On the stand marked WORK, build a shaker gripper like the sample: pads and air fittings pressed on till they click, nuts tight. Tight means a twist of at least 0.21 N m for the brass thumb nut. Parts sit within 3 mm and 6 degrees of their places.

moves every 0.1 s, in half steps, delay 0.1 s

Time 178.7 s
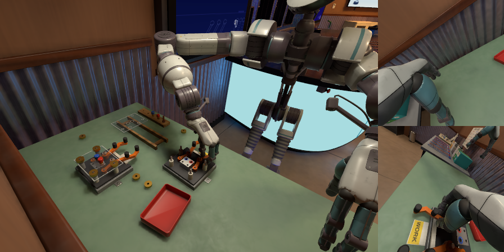C534 R522635396499600500558501418010t521543654i534573655m509573655e471554519 L578591305500600500555500584119t521514652i530370654m506370654e692588351

R500480500t500500499i500501499m500501499e500486502
R500462500t500500499i500501500m500501500e499478504
R500452500t500495500i500505500m500505500
R501456502t500492500i500508500m500507500
R500470500i500506500
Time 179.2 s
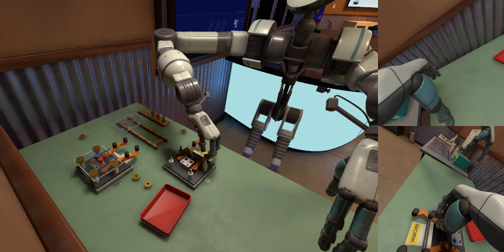C534 R522626396499600500558501418019t521538653i534578654m509578655e471550521 L578591305500600500555500584119t521514652i530370654m506370654e692588351

hold
hold
hold
hold
Rt500490502i501513501m501506500
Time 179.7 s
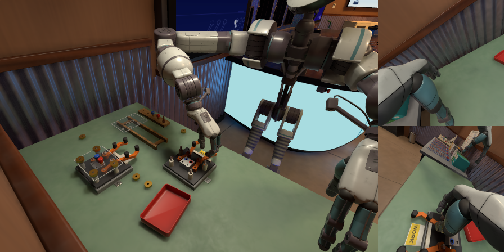C534 R522625396499600500558501418026t521535653i534581654m509581654e471549521 L578591305500600500555500584119t521514652i530370654m506370654e692588351

Rt500466502i500540497m501527500
Rt500442492i499563486m499555492
Rt500437479i497556480m497565480
Rt499455477i496538479
Ri497518487
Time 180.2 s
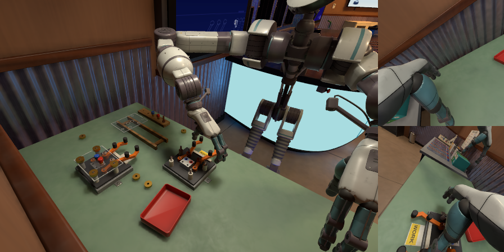C534 R522625396499600500558501418119t521465640i532652636m507650639e471549521 L578591305500600500555500584119t521514652i530370654m506370654e692588351

Rt501491492m499510493
Rt501497496
Rt501499498
hold
R498500501t500502501i500498502m500498502
R487500509500504500500i500499501m500499500
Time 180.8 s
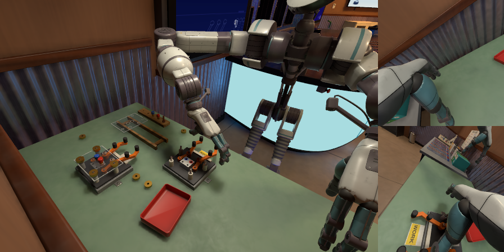C534 R522625396499600500558501418119t521456630i530660630m506660632e471549521 L578591305500600500555500584119t521514652i530370654m506370654e692588351

R470502522500510500500t500507505i500495503m500497501
R445502540500522500500t500501500i499500500m499500500
R421502557500530500500t500505504i500496503m500498502e505494590
R406500568498536500500t500499499i500501501m500500501e511490601
R400500573500538500500
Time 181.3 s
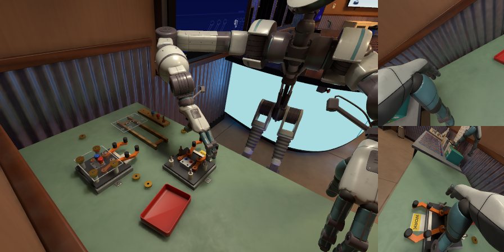C534 R508625406499600500542501409119t521461634i530656633m506657634e472548540 L578591305500600500555500584119t521514652i530370654m506370654e692589351

R400502573500540500500
R401502571500540500500
R401504571500538500500
R399504573500538502500
R398504572500538502500
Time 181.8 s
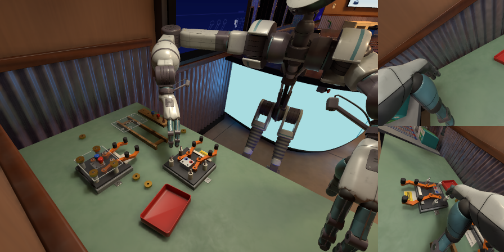C534 R481626426500600500507500400119t521459633i530657634m506657634e479550565 L578591305500600500555500584119t521514652i530370654m506370654e692589351

R398502573502536500500
R399502571502536500500
R399502571500536502500
R399502571500534502500
R398502573500536502500
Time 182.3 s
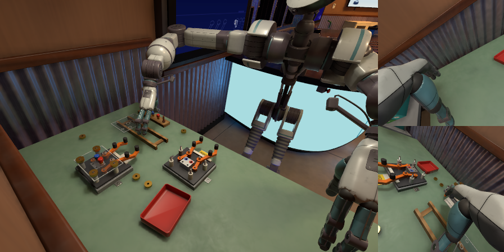C534 R453626445500600499472500404119t521459633i530657634m506657634e486550581 L578591305500600500555500584119t521514652i530370654m506370654e692589351

R403504570501544502500
R408508567501550502500
R419516557500538502500
R431526547500522502500
R456532531500512502500
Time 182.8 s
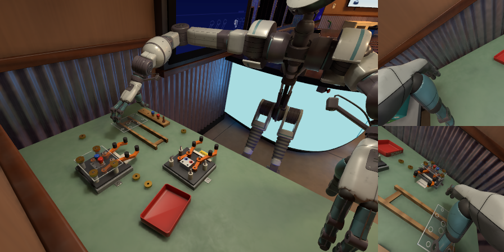C534 R429629463500600499440499420119t521459633i530657634m506657634e490550587 L578591305500600500555500584119t521514652i530370654m506370654e692589351

R480532514501508502500
R495520503502504500500
R500506498
hold
hold
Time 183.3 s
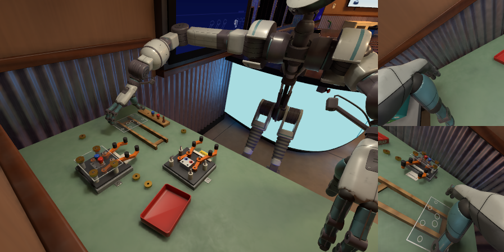C534 R424634466500600499436500423119t521459633i530657634m506657634e490550586 L578591305500600500555500584119t521514652i530370654m506370654e692589351

hold
R500510500
R500522498
R500532498
R500538500
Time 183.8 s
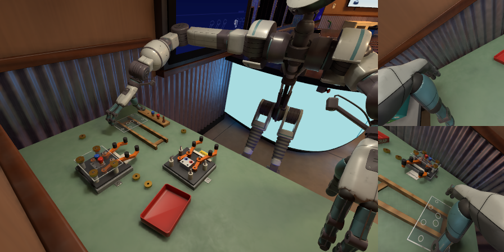C534 R424637466500600499436500423119t521459633i530657634m506657634e489551585 L578591305500600500555500584119t521514652i530370654m506370654e692589351

R500532502
R500520500
R500510500500500502500
hold
hold
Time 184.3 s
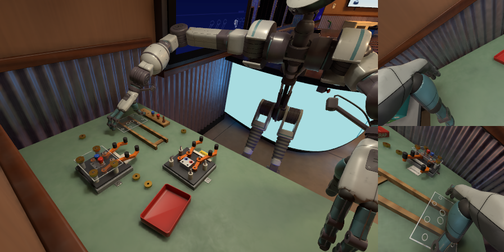C534 R424643466499600499436499423119t521459633i530657634m506657634e488551584 L578591305500600500555500584119t521514652i530370654m506370654e692589351

hold
Rt500503503i500495504m500497503
Rt500504506i500493506m500496505
Ri500493505m500496504
Rt500504505i500494505m500495505
Rt500504502i500495504m500494504
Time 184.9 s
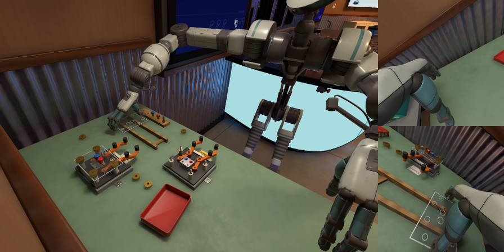C534 R424643466499600499436499423119t521463638i530651639m506654638e488551584 L578591305500600500555500584119t521514652i530370654m506370654e692589351

Rt500503502i500496504m500495505
Rt500502501i500495504m500495504
Rt500502501i500494504m500495504
Rt500502501i500494504m500494504
Rt500503501i500499500m500495504
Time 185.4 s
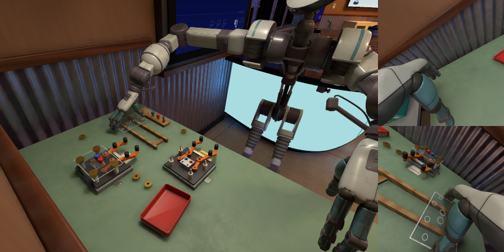C534 R424643466499600499436499423119t521468641i530644645m506646645e488551584 L578591305500600500555500584119t521514652i530370654m506370654e692589351

Rt500499499m500495503
Rt500504502i500494503m500498500
Rt500510504i500489505m500496500
Rt500515506i500485506m500493500
hold
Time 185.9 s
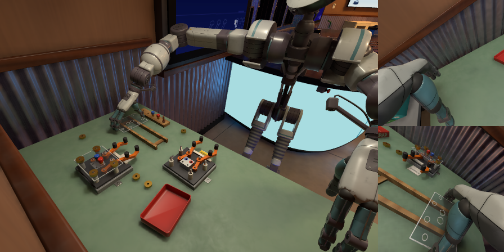C534 R424643466499600499436499423119t522471643i530643646m506643647e488551584 L578591305500600500555500584119t521514652i530370654m506370654e692589351

R500492500500498498500t499513505
R500476500500494500500m500493502
R511462488500488500500t499512505
R533454467500482500500
R551458448500472500500
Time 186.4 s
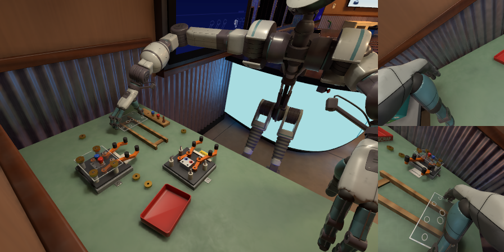C534 R426637464499600499441499419119t522472644i530643646m506643647e489550585 L578591305500600500555500584119t521514652i530370654m506370654e692589351

R562470437500460500500
R567482434500454500500
R570486432500458500500
R570488432500464498500
R572486431500464498500
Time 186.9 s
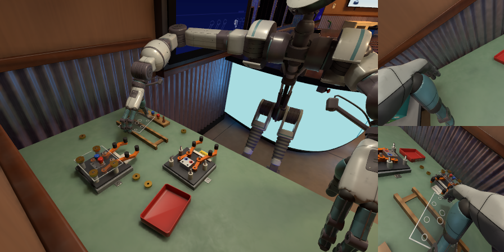C534 R441631449498600499470499405119t522472644i530643646m506643647e486551579 L578591305500600500555500584119t521514652i530370654m506370654e692589351

R572486431500464498500
R570486432500464498500e477500451
R568486432498466500500t499512504i499485505m500492502e478498447
R568484432498466500500e477498441
R571488433500464498500e477506433
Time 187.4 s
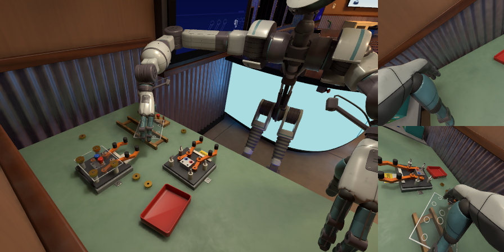C534 R462627429499600499506499400119t522472644i530643646m506643647e478552562 L578591305500600500555500584119t521514652i530370654m506370654e692589351

R570486432500464498500e478506429
R570486432500466500500e480504427
R570486432500466500500t498511504e481502424
R570484432499464498500
R570488432500464498500
